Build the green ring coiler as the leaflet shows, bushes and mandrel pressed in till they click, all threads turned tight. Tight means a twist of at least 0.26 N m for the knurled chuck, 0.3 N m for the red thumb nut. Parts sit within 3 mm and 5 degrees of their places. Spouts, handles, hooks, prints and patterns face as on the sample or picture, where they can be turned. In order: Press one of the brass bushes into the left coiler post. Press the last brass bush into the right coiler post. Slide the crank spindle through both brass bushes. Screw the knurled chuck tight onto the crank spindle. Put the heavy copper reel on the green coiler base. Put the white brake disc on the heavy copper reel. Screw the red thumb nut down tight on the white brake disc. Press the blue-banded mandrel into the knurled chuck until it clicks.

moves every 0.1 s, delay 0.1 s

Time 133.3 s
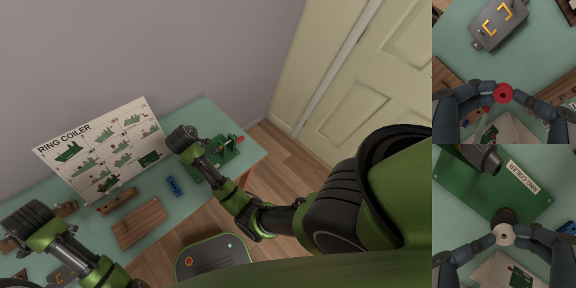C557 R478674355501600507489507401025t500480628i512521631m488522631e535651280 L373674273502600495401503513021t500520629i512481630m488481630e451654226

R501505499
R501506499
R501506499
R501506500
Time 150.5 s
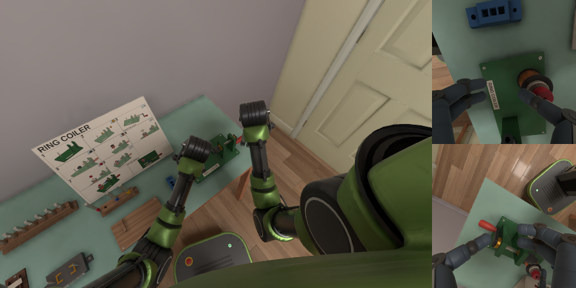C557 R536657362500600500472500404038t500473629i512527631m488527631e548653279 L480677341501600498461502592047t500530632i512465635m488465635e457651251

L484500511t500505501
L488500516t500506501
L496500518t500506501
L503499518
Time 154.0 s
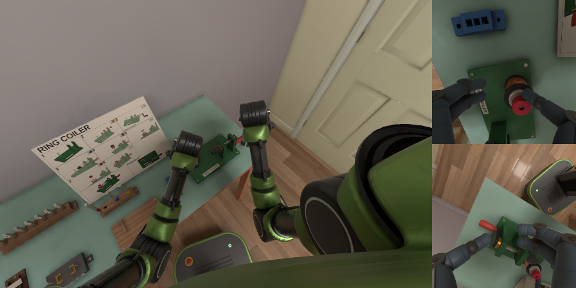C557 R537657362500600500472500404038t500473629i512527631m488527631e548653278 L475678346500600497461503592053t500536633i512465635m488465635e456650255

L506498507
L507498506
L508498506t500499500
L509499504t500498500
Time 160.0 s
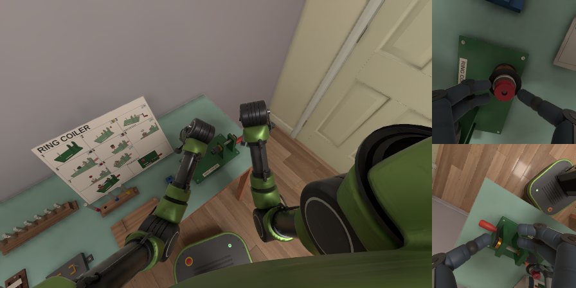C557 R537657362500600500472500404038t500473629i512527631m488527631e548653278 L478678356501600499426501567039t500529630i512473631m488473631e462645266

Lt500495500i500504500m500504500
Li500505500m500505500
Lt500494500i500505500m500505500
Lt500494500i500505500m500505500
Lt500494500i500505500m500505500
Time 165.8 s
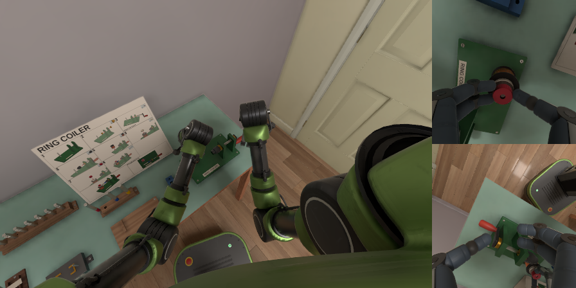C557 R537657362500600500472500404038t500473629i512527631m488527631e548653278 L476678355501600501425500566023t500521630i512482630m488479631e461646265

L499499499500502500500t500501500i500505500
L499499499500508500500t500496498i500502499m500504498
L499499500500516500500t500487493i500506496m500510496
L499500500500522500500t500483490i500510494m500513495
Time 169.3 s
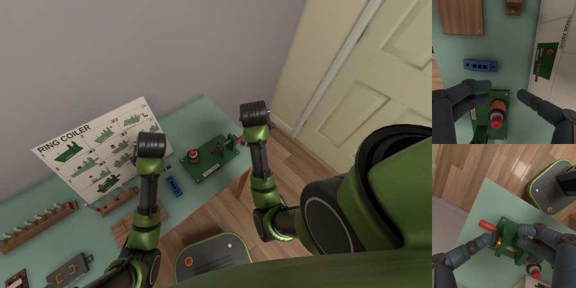C557 R537657362500600500472500404038t500473629i512527631m488527631e548653278 L442664334501600501439500579037t500528630i512473631m488473631e449653246

L427490451499482501500
L427491451500482501500
L429493451500482502500
L432495452500482502500
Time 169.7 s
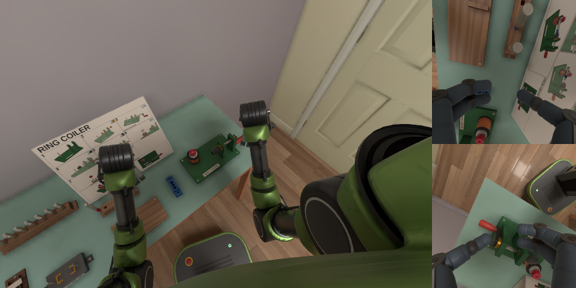C557 R537657362500600500472500404038t500473629i512527631m488527631e548653278 L417661317501600501423500564037t500528630i512473631m488473631e446654237

L440497457499484502500
L452498466499488502500
L467499476499491501500
L480499486500495501500
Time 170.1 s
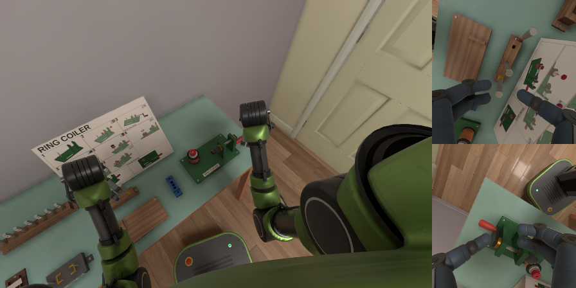C557 R537657362500600500472500404038t500473629i512527631m488527631e549653279 L404660308500600500416500554037t500528630i512473631m488473631e446654233

L490500492
hold
hold
hold
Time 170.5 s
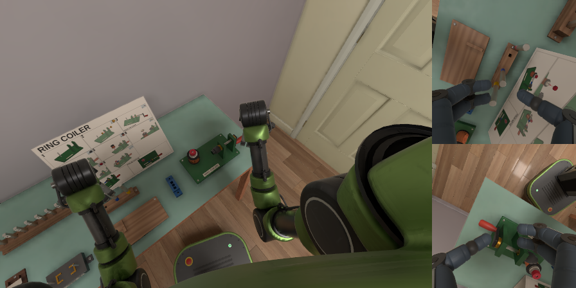C557 R537657362500600500472500404038t500473629i512527631m488527631e548653279 L401660306499600501415499552037t500528630i512473631m488473631e446654232

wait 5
L501499499
hold
hold
L501507500t500495500i500505500m500505500
L502516500
L502526500t500495500i500505500m500505500
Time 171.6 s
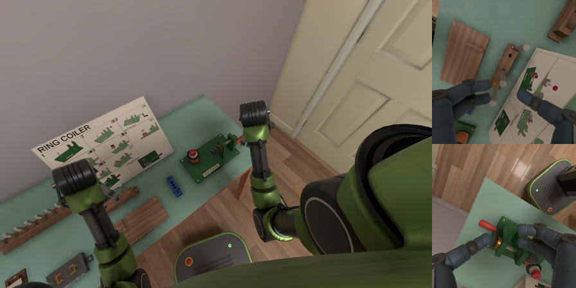C557 R537657362500600500472500404038t500473629i512527631m488527631e548653278 L401661306499600500415499552033t500526630i512476631m488475631e446654231

L502532499t500494497i500504498m500504498
L501535500t500498500i500502500m500502500
L501536499
L500532499t500501501
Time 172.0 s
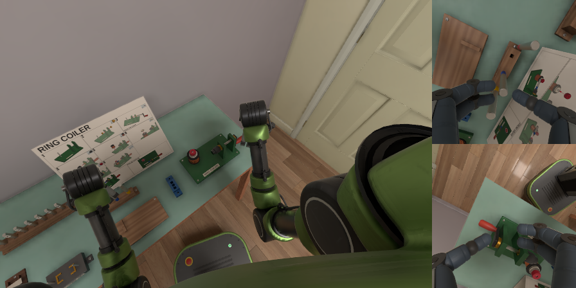C557 R537657362500600500472500404038t500473629i512527631m488527631e548653279 L402671306499600500415499552024t500521629i512480630m488480630e449654226

L500526499
L500517499
L500510499
hold
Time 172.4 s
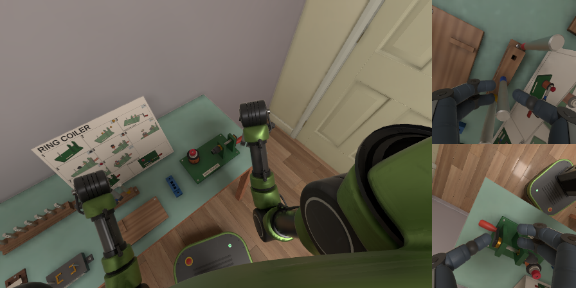C557 R537657362500600500472500404038t500473629i512527631m488527631e548653279 L402679306499600500415499552024t500521629i512480631m488480631e450654223

hold
hold
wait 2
Lt500495500i500505500m500505500
hold
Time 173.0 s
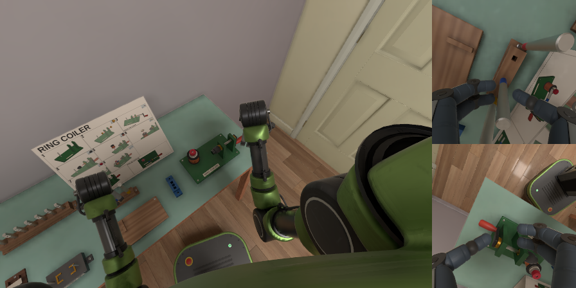C557 R537657362500600500472500404038t500473629i512527631m488527631e548653279 L401680306499600500415499552022t500520629i512481631m488481631e450654223

Lt500495500i500505500m500505500
Lt500495500i500505500m500505500
Lt500495500i500505500m500505500
Lt500495500i500505500m500505500
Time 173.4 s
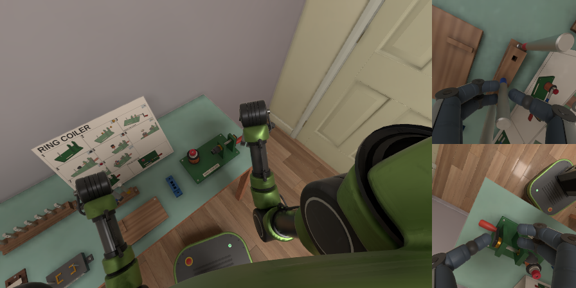C557 R537657362500600500472500404038t500473629i512527631m488527631e548653279 L401680306499600500415499552009t500514630i512487631m488487631e450654223

Lt500495500i500505500m500505500
Lt500501500i500501500m500505500
Lt500499499i500501499m500501499
Lt500497498i500503498m500501499
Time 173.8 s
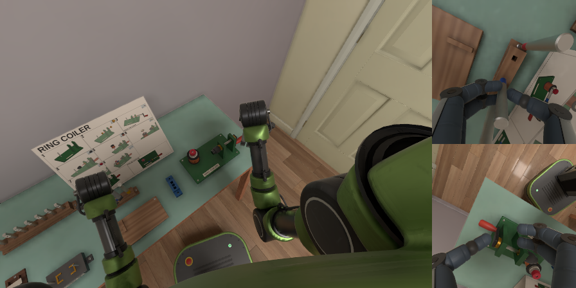C557 R537657362500600500472500404038t500473629i512527631m488527631e548653279 L401680306499600500415499552005t500513630i512489631m488491631e450654223

Lt500494497i500504498m500501498
hold
L501498499m500502499
L501491499
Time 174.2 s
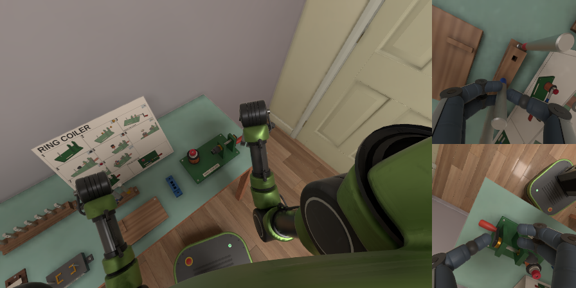C557 R537657362500600500472500404038t500473629i512527631m488527631e548653279 L402680306499600500415499552003t500511629i512489631m488490630e450654223

L502482499m500503499
L506476497501498497500
L513475493502496493500
L526479486504492486500i500504498
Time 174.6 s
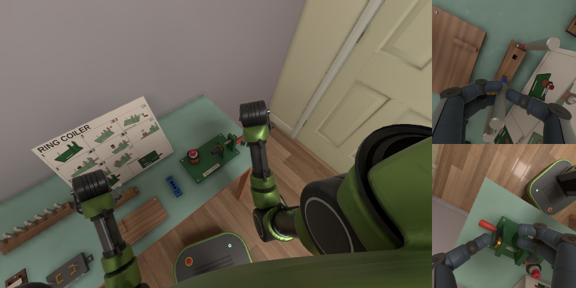C557 R537657362500600500472500404038t500473629i512527631m488527631e548653278 L403674305502600501414501551003t500511629i512490631m488491631e450654224

L540483481506488479500
L552486481507484472500m500503498
L561488486508482467500t500495498i500505498
L565491496508482465500t500495497i500505497m500504498
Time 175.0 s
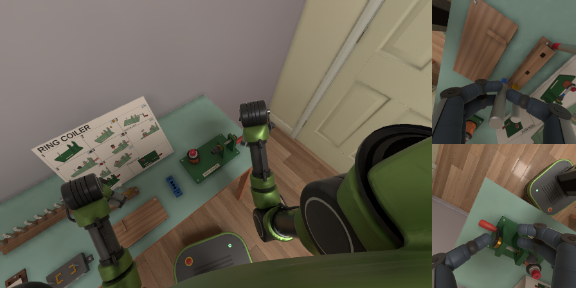C557 R537657362500600500472500404038t500473629i512527631m488527631e548653279 L417669301526596511410520538003t500510629i512490631m488491630e452654220

L567493506508482463500
L567496516507482462500
L567498525507482462500
L566501533506483462500
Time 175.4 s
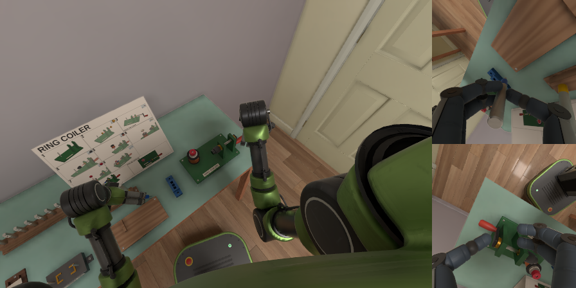C557 R537657362500600500472500404038t500473629i512527631m488527631e548653279 L442668306560575528420555523002t500510629i512490631m488491630e453653215

L566502540506483461500
L565504545506484461500
L564506548505484460500
L564508550505484460500
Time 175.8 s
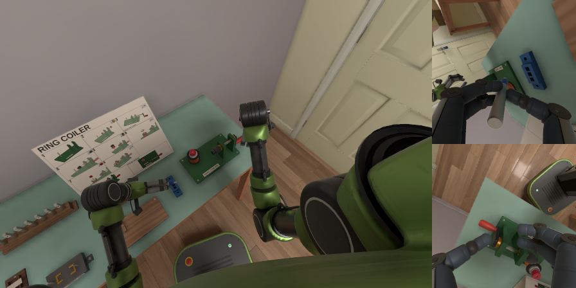C557 R537657362500600500472500404038t500473629i512527631m488527631e548653279 L460668318577549542441579516002t500510629i512490631m488491630e452653214

L563510551504484461500
L560512550504484462500
L555512547503485465500
L544510538502488474500
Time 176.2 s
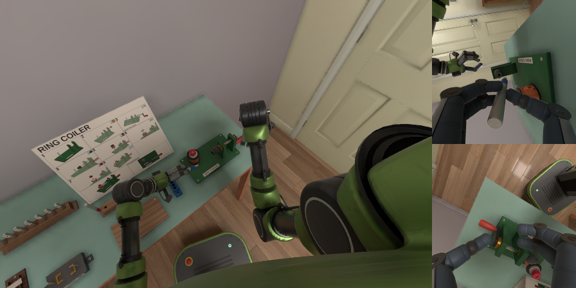C557 R537657362500600500472500404038t500473629i512527631m488527631e548653279 L479671335582514556475596513002t500510629i512490631m488491630e449653216

L533506528501492483500
L520503517
L511502509501498496500
hold
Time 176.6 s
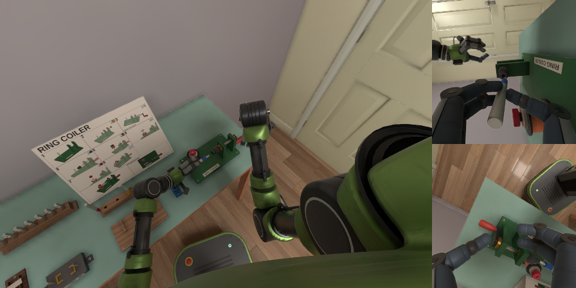C557 R537657362500600500472500404038t500473629i512527631m488527631e548653278 L487672342579501562488598513002t500510629i512490631m488491630e448654219

L502500501
hold
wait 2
L501500500501501498500
L501500500503502496500
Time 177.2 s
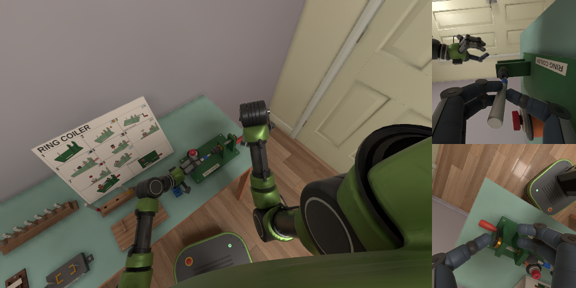C557 R537657362500600500472500404038t500473629i512527631m488527631e548653278 L487672342579501562489598513002t500510629i512490631m488491630e448654219

L501501500504503494500
L501501500505503494500
L501501500504502495500
hold
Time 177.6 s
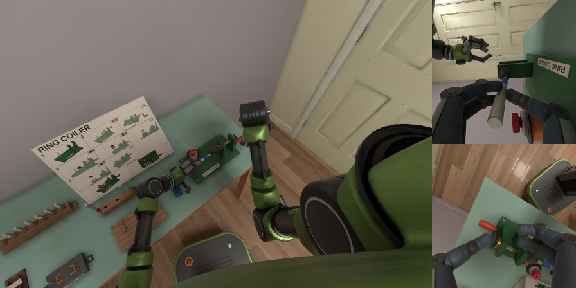C557 R537657362500600500472500404038t500473629i512527631m488527631e548653278 L488673343580494559495598518002t500510629i512490631m488491630e448654220

hold
hold
L500499499
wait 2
L501499500500501500500t500496499i500505497
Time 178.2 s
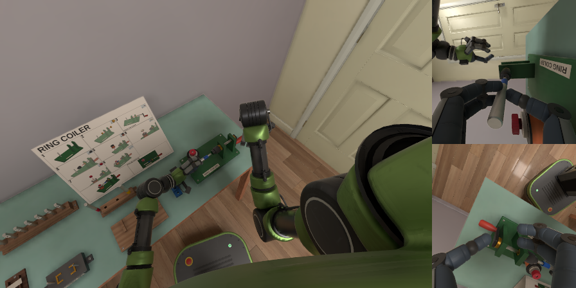C557 R537657362500600500472500404038t500473629i512527631m488527631e548653278 L488673343580491559497598519002t500510629i512490631m488491630e448654221

L503499501
L504499503
L505499503
L505499504
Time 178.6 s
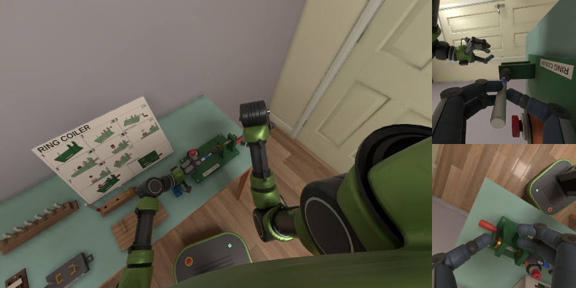C557 R537657362500600500472500404038t500473629i512527631m488527631e548653278 L489673344581491558497598519002t500510630i512490631m488491630e448654222

L506499503
L506499504
L500499499
hold
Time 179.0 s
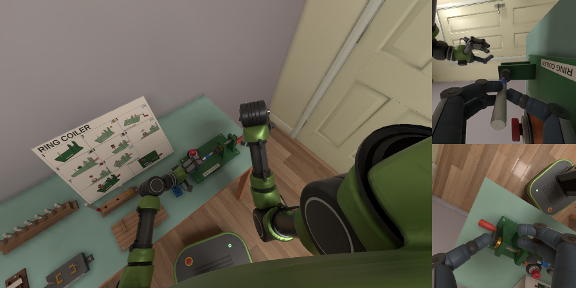C557 R537657362501600500472500404038t500473629i512527631m488527631e549653279 L490673345581491558497598519002t500510629i512490630m488491630e448654223

hold
hold
hold
hold
hold
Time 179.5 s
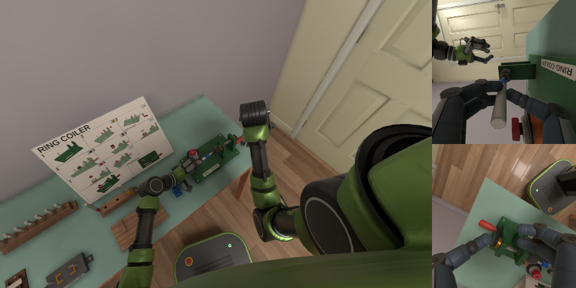C557 R537657362500600500472500404038t500473629i512527631m488527631e548653279 L489673344581491558497598519002t500510629i512490630m488491630e448654222

L500499498499500501500
L499499498498499503500
L500499498497499504500
L501499499497499504500
L503499501498499503500
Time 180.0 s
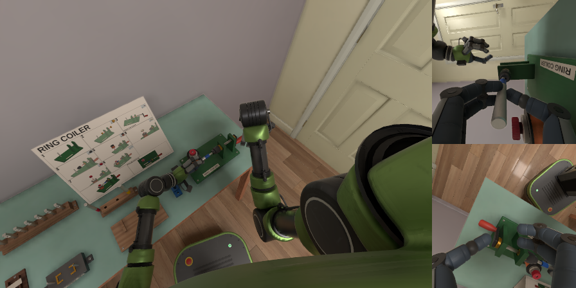C557 R537657362500600500472500404038t500473629i512527631m488527631e548653278 L489673344581495559494598517002t500510630i512490630m488491630e448654222

L504499502
L505499503
L507499504
L500499499
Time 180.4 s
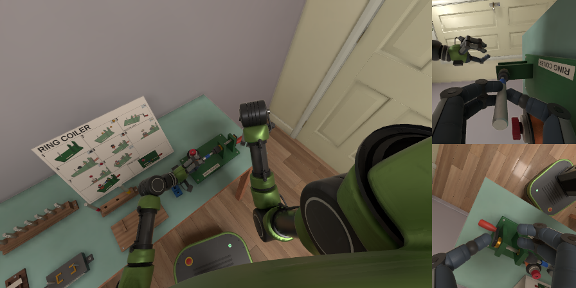C557 R537657362501600500472500404038t500473629i512527631m488527631e549653279 L490673345580497560492598515002t500510629i512490630m488492630e448654222

hold
hold
Lt500495497
hold
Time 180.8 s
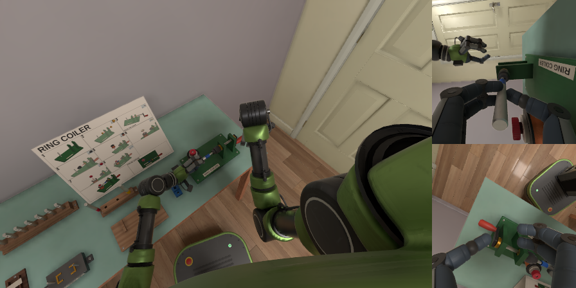C557 R536657362500600500472500404038t500473629i512527631m488527631e548653278 L490673344580497560492598515002t500510629i512490630m488492630e448654222

hold
hold
L499499499499500502500
L499500499499500503500
L501500500
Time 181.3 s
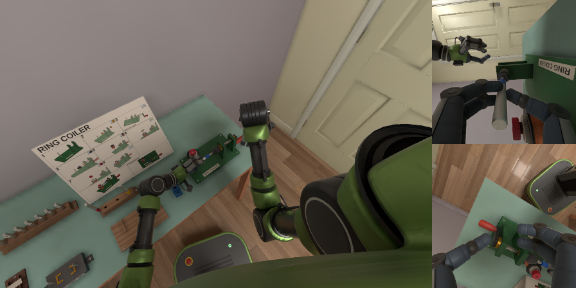C557 R537657362500600500472500404038t500473629i512527631m488527631e548653279 L490673344580498560491598515002t500510629i512490630m488492630e448654222

L503500502499500502500
L505499503
L506499504
L506499504
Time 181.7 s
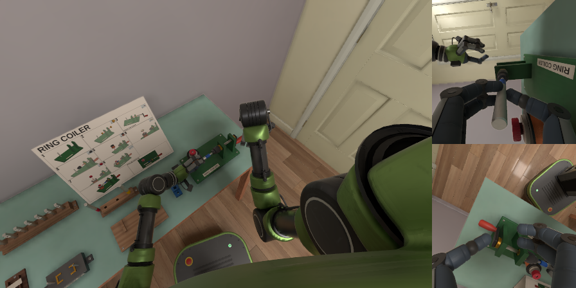C557 R537657362500600500472500404038t500473629i512527631m488527631e548653279 L490673345580500560489598514002t500510629i512490630m488491630e448654223

L506499504
L506499504
L506499504
L506499504
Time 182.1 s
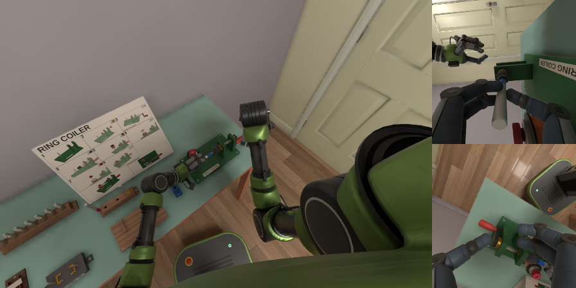C557 R537657362500600500472500404038t500473629i512527631m488527631e548653278 L492673346580500560489598514002t500510629i512490630m488491630e447654225

L506499504
hold
L500499499
hold
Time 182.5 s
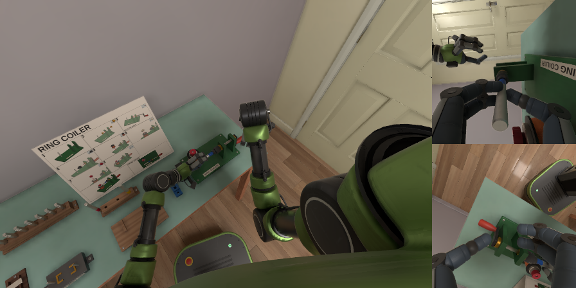C557 R537657362501600500472500404038t500473629i512527631m488527631e549653279 L494673348580500560489598514002t500510629i512490630m488492629e448654226

hold
hold
hold
hold
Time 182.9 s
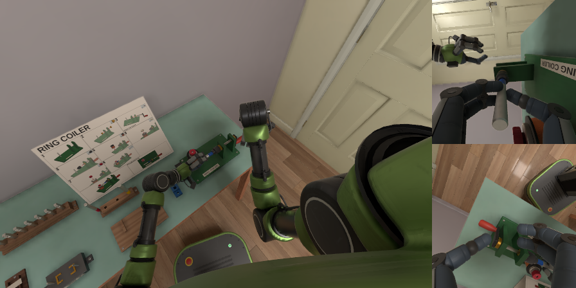C557 R537657362500600500472500404038t500473629i512527631m488527631e548653278 L493673347580500560489598514002t500510629i512490630m488492630e448654225

Lt500498499i500502499m500501500
Lt500500499i500501500m500501500
Lt500502500i500498500m500498500
Lt500503500i500497500m500497500
Lt500503500i500496500m500495500
L499500498t500508500i500491500m500491500
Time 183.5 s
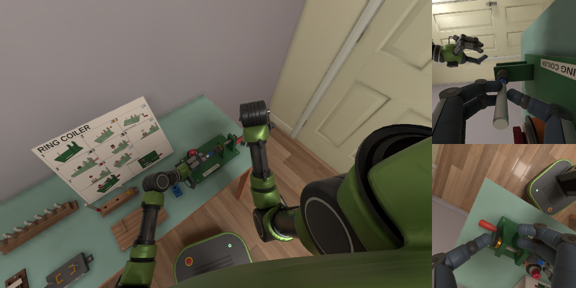C557 R537657362500600500472500404038t500473629i512527631m488527631e548653278 L493673347580500560489598514007t500513629i512488630m488490630e448654225

L491500492t500515500i500484500m500483500
L482499485t500516500i500484500m500483500
L470499475m500488501
L462497469
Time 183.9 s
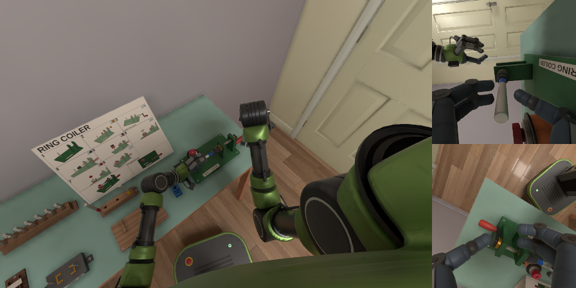C557 R537657362500600500472500404038t500473629i512527631m488527631e548653278 L490673345580501560489598514038t500528629i512473630m488473630e448654221

L458489469500500501500
L459476472
L462459474
L466447475
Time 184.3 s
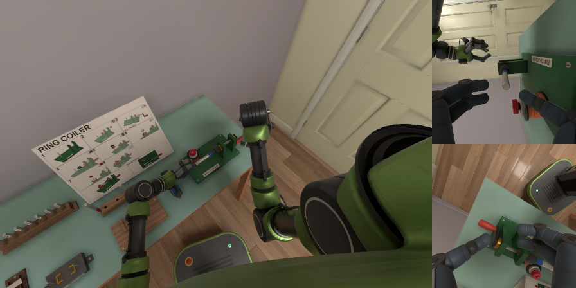C557 R537657362500600500472500404038t500473629i512527631m488527631e548653279 L477669336580501560488598513044t500531629i512470630m488470631e450653215

L474448477
L483457482500500499500
L491472488
L496484494
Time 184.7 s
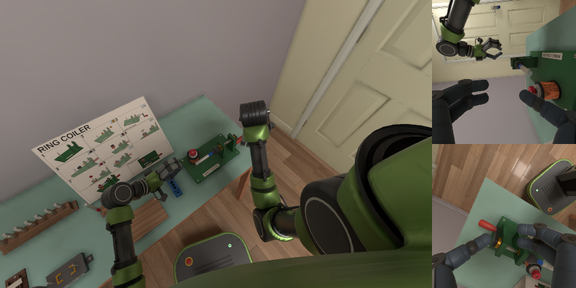C557 R537657362500600500472500404038t500473629i512527631m488527631e548653279 L469654329580502560488598513044t500531629i512470630m488470631e453653213

hold
hold
hold
hold
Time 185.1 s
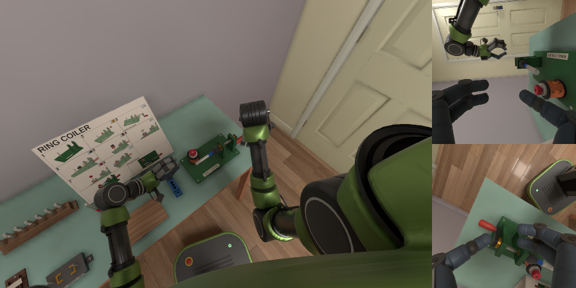C557 R537657362500600500472500404038t500473629i512527631m488527631e548653279 L469652328580501560489598513044t500531629i512470630m488470631e453653213

hold
hold
hold
hold
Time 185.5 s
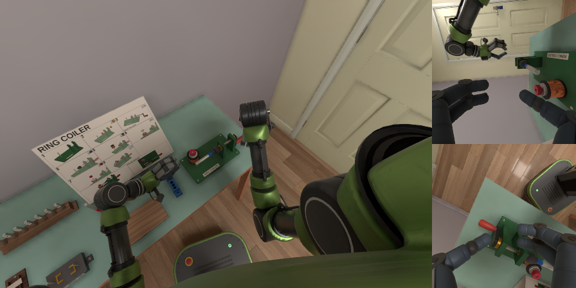C557 R537657362500600500472500404038t500473629i512527631m488527631e548653279 L469652328580501560489598513044t500531629i512470630m488470631e453653213

hold
hold
hold
hold
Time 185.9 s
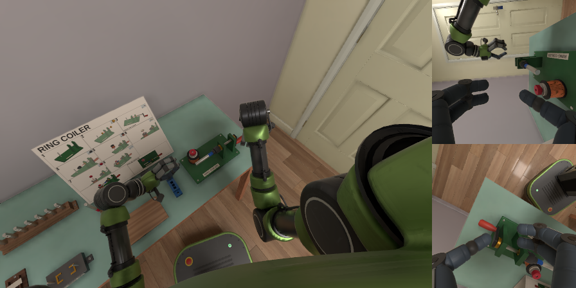C557 R537657362500600500472500404038t500473629i512527631m488527631e548653279 L469652328580501560489598513044t500531629i512470630m488470631e453653213

done
